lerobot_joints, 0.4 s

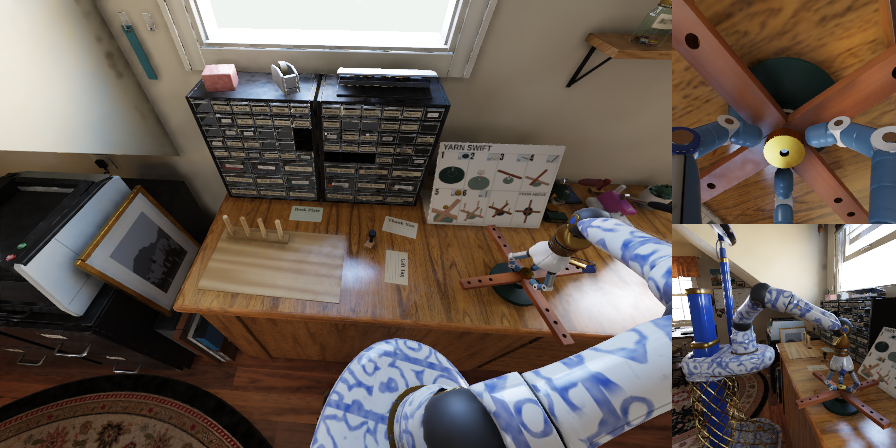R joints 62 63 52 81 -52 60 -137, 533 -290 72, 3 1 -100, -72 70 -1, 43, tips 0 -30 132, 26 14 132, -25 14 132. Torso joints 516. Base. Camera 13 170 785, 61 16 -78, 26 -97 0
{"j1.pos": 62.0, "j2.pos": 63.4, "j3.pos": 51.8, "j4.pos": 80.5, "j5.pos": -52.3, "j6.pos": 60.3, "j7.pos": -136.5, "grip.pos": 30, "thumb_x.pos": 0.0, "thumb_y.pos": -29.5, "thumb_z.pos": 132.4, "index_x.pos": 25.6, "index_y.pos": 14.5, "index_z.pos": 132.4, "middle_x.pos": -25.4, "middle_y.pos": 14.5, "middle_z.pos": 132.1, "t1.pos": 516.0, "forward.pos": 0.0, "left.pos": 0.0, "turn_left.pos": 0.0}

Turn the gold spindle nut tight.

{"j1.pos": 61.7, "j2.pos": 63.3, "j3.pos": 51.4, "j4.pos": 80.6, "j5.pos": -52.2, "j6.pos": 60.2, "j7.pos": -135.7, "grip.pos": 26, "thumb_x.pos": 0.0, "thumb_y.pos": -25.0, "thumb_z.pos": 132.4, "index_x.pos": 22.6, "index_y.pos": 13.0, "index_z.pos": 132.4, "middle_x.pos": -22.4, "middle_y.pos": 13.0, "middle_z.pos": 132.1, "t1.pos": 516.0, "forward.pos": 0.1, "left.pos": 0.1, "turn_left.pos": 0.0}
